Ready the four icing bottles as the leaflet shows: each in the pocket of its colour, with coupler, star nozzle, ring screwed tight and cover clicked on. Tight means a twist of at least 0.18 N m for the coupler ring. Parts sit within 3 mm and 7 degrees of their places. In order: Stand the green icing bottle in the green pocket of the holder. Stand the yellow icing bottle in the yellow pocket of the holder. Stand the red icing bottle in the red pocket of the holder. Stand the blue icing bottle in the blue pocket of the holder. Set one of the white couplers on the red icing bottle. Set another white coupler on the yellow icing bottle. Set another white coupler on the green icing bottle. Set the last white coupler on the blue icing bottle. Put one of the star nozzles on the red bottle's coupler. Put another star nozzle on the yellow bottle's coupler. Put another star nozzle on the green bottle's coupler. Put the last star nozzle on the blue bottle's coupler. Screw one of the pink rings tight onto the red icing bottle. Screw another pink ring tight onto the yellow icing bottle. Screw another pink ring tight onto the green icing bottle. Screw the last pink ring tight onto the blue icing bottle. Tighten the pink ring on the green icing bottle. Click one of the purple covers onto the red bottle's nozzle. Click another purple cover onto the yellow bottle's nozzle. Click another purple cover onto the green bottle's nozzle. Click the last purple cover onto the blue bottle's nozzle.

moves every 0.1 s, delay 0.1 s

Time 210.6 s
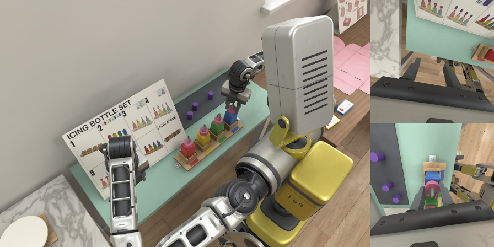C552 R550707431500600500578500437034e613655467 L460691336500600500574500567057e475657269

R500500500500561500500
R500500500500561500500
R500500500501560500500e500496500
R500500500501560500500
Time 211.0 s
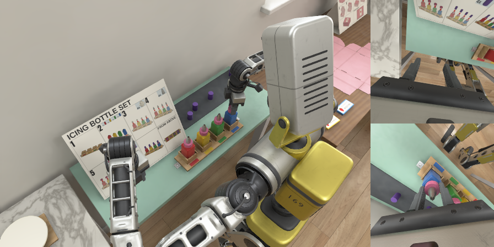C552 R550707431500600500499500400034e613654467 L460691336500600500574500567057e475657269

R500500500500560500500e500494499
R500500500500560500500
R500500500500560500500
R500500500500560500500
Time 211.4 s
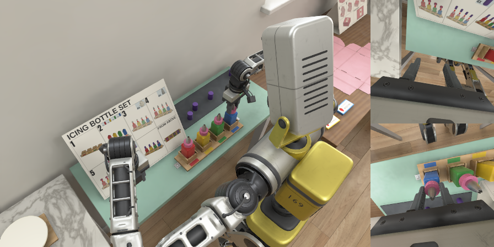C552 R550708431500600500421500438034e613652467 L460691336500600500574500567057e475657269

R500500500500560500500
R500500500500560500500e499494499
R500500500500556499500
R500500500500536499500
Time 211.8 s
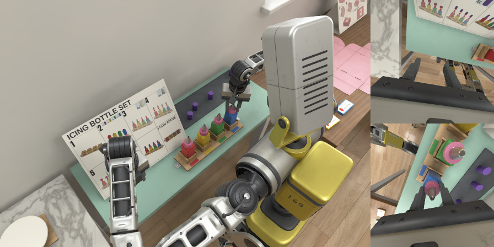C552 R550708431499600500403499523034e613651467 L460690336499600500574500567057e475657269

hold
R500500500500502500500
hold
R500500500500500500510
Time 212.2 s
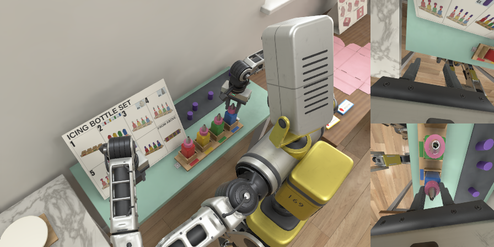C552 R550708431500600500415500552034e613650467 L460691336500600500574500567057e475657269

R500501500
R500501500500496500500
R500501500500475500500
R500501500500453500500
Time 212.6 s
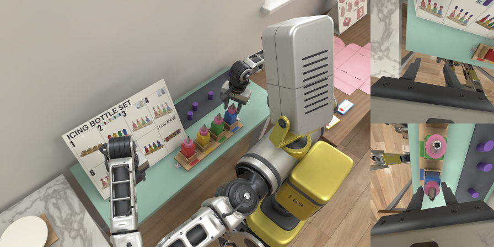C552 R550708431500600500411500546044e613651467 L460691336500600500574500567057e475657269

R500501500500442500500
R500500500500440500500e500502500
R500500500500440500500
R500500500500440500500
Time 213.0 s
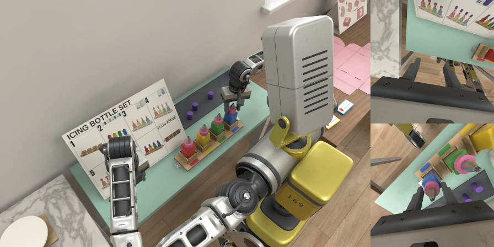C552 R550708431500600500407500464044e613652467 L460691336500600500574500567057e475657269

R500500500500440500500e500501500
R500500500500440500500
R500500500500440500500
R500500500500440500500
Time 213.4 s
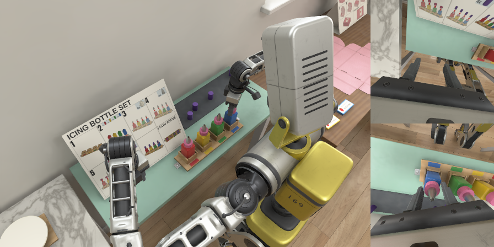C552 R550708431500600500470500405044e613653467 L460690336500600500574500567057e475657269

R500500500500440500500e500501500
R500500500500440500500
R500500500500440500500
R500500500500440500500
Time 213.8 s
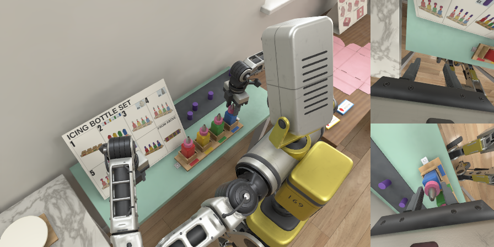C552 R550708431500600500556500417044e613654467 L460691336500600500574500567057e475657269

R500500500500440500500e500500500
R500500500500440500500
R500500500500439500500
R500500500500439499500
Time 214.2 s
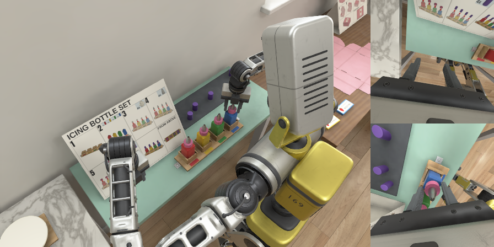C552 R550708431499600500600501492044e613655467 L460690336500600500574500567057e475657269

R500500500500440499500e498501500
R500500500500440500500
R500500500500440500500
R500500500500444500485
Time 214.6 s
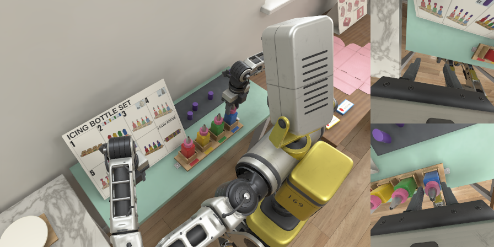C552 R550708431500600500568500573044e613656467 L460691336500600500574500567057e475657269

R500500500500465500500
R500500500500487500500
hold
R500500500500505500500e501495500
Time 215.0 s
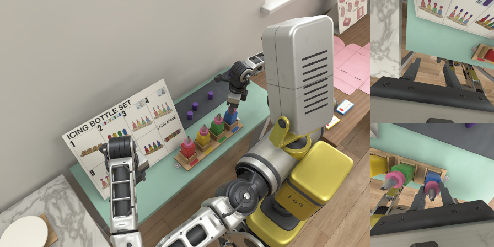C552 R550708431500600500532500595034e613658468 L460691336500600500574500567057e475657269

R500500500500526500493
R500501500500547500504
R500501500500558500500
R500501500500560500500
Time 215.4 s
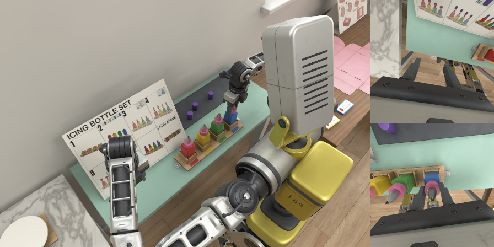C552 R550708431500600500571500570034e613656467 L460690336500600500574500567057e475657269

R500501500500560500500e501495500
R500501500500560500500
R500501500500560500500
R500501500500560500500
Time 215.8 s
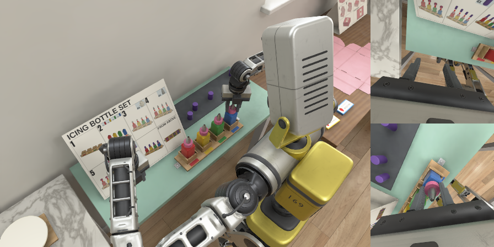C552 R550708431500600500599500488034e613655467 L460691336500600500574500567057e475657269

R500501499500560500500
R500501499500560500500e500496500
R500501500500560500500
R500501500500560500500
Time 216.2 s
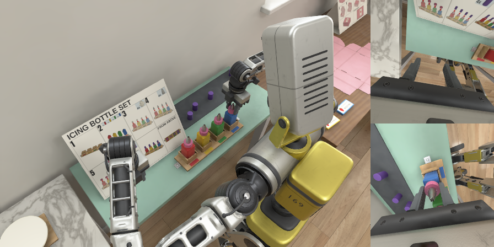C552 R550708431500600500553500415034e613655467 L460690336499600500574500567057e475657269

R500501500500561500500
R500501500500561500500e502495500
R500501500500560500500
R500501500500560500500
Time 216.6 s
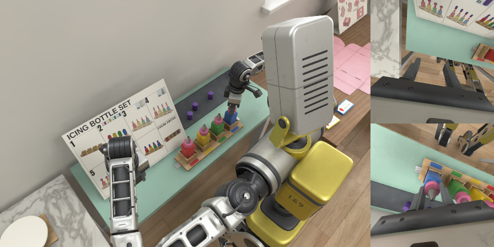C552 R550708431500600500466500406034e613653467 L460691336500600500574500567057e475657269

R500501500500560500500
R500501500500560500500
R500501500500560500500
R500501500501560500500e500496500
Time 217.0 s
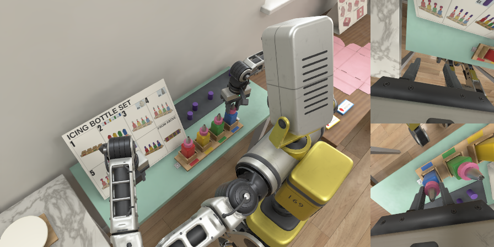C552 R550709431500600500405500468034e613653467 L460691336500600500574500567057e475657269

R500501500501560500500
R500501500500556500500
R500501500500536500500
hold
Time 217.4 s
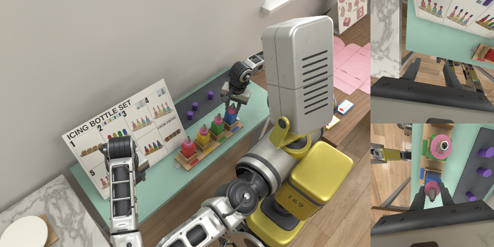C552 R550709431500600500412500548034e613652467 L460691336500600500574500567057e475657269

R500501500500502500500
hold
R500501500500500500510
hold
R500502500500495500500
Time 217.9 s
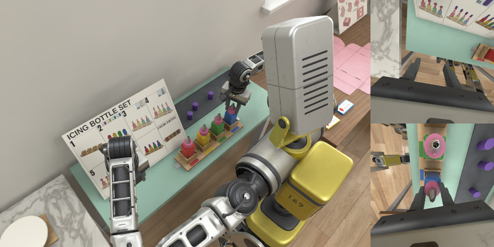C552 R550709431500600500415500553034e613652467 L460691336500600500574500567057e475657269

R500500500500475500500e501497500
R500499500500453500500
R500499500500443500500
R500500500500441500500
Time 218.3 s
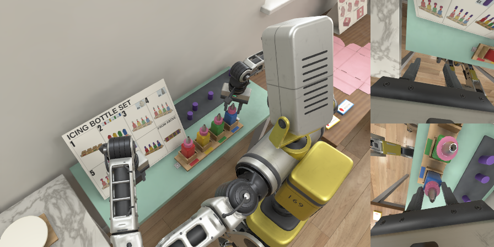C552 R550709431500600500402500519044e613651467 L460691336500600500574500567057e475657269

R499499500500441500500
R500500500500441500500e500501500
R500500500500441500500
R500500500500441500500
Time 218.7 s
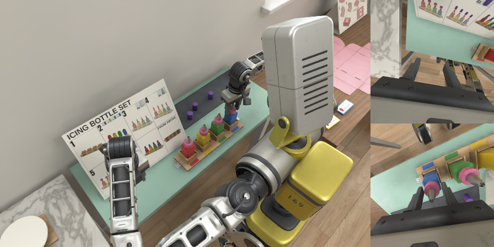C552 R550709431500600500423500437044e613653467 L460691336500600500574500567057e475657269

R500500500500441500500
R500500500500441500500e500500500
R500500500500442500500
R500500500500442500500
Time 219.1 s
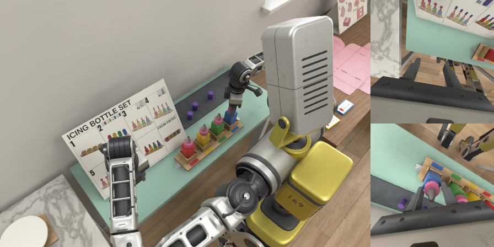C552 R550709431500600500500500400044e613654467 L460690336499600500574500567057e475657269

R500501500499441500500
R500500500499441500500
R500500500500441500500e500501500
R500500500500441500500
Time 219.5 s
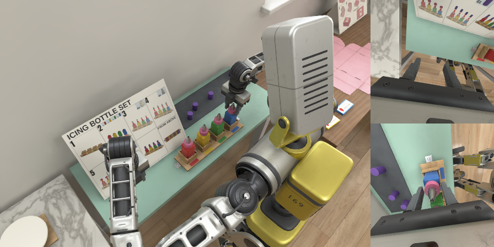C552 R550709431500600500576500435044e613656467 L460691336500600500574500567057e475657269

R500500500500441500500
R500500500500441500500e500500500
R500500500500441500500
R500500500500441500500
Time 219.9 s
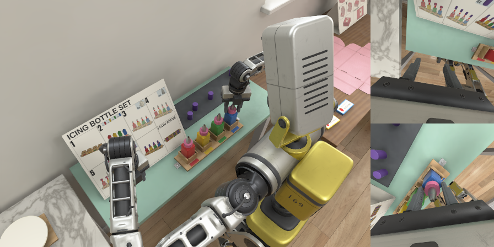C552 R550709431500600500598500518044e613656467 L460691336500600500574500567057e475657269

R500500500500441500500
R500500500500445500485
R500500500500465500500e500499500
hold
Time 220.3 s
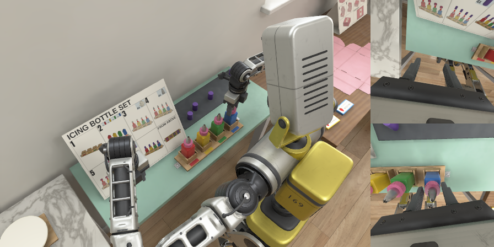C552 R550709431500600500551500586042e613658468 L460691336500600500574500567057e475657269

hold
hold
R500500500500500500493
R500500500500500500504
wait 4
R500500500500524500500
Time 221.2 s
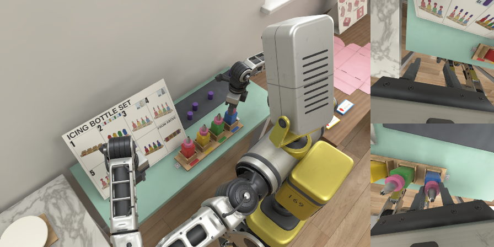C552 R550709431500600500541500591034e613657467 L460691336500600500574500567057e475656269

R500500500500547500500
R500500500500556500500
R500500500500557500500e499496499
R500500500500557500500
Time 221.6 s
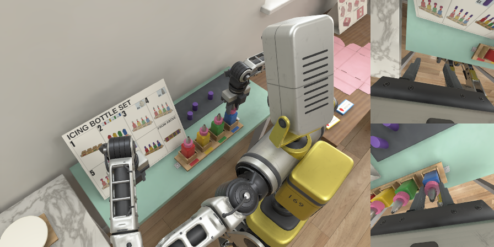C552 R550709431500600500588500547034e613657468 L460691336500600500574500567057e475656269

R500500500500557500500
R500500500500557500500
R500500500500557500500e498496499
R500500500500558500500
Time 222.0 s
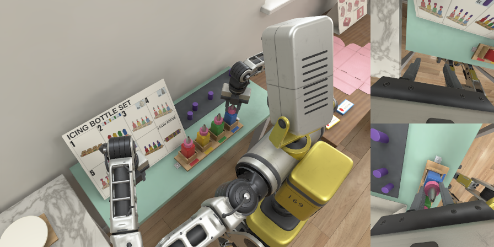C552 R550709431500600500594500465034e613656467 L460690336500600500574500567057e475657269

R500500500500558500500
R500500500500557500500
R500500500500557500500e501495500
R500500500500557500500
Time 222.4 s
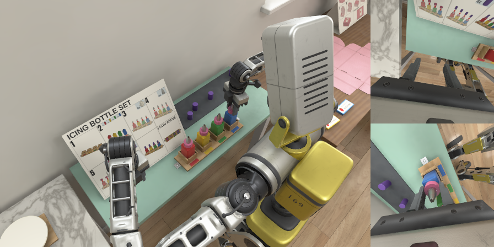C552 R550709431500600500535500406034e613655467 L460691336500600500574500567057e475657269

R500500500500557500500
R500500500500557500500
R500500499500557500500
R500500499500557500500e500496500
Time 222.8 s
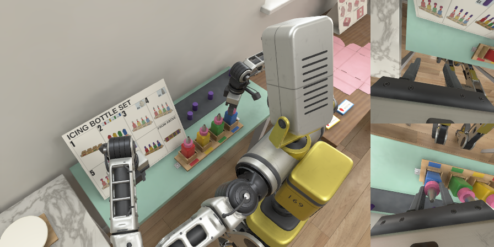C552 R550709431500600500452500412034e613654467 L460690336500600500574500567057e475657269

R500500499500557500500
R500500500500557500500
R500500500499556501500
R500500500500552501500e503496500
